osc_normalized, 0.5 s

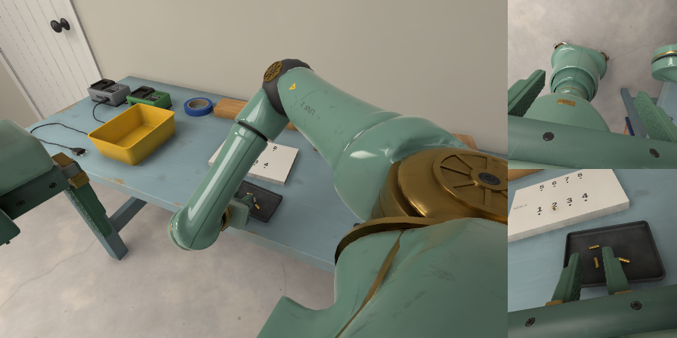R 400 -401 40, 16 -85 -50, -98 -18 -1, 26. L 346 -45 306, 0 0 -100, 0 -100 0, 110. Camera 129 -68 523, 43 -61 -67, -82 -58 0

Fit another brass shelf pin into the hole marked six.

[-0.001, -0.022, -0.065, -0.004, 0.002, 0.054, 0.74, 0.000, 0.000, 0.000, 0.000, 0.000, 0.000, -1.00]
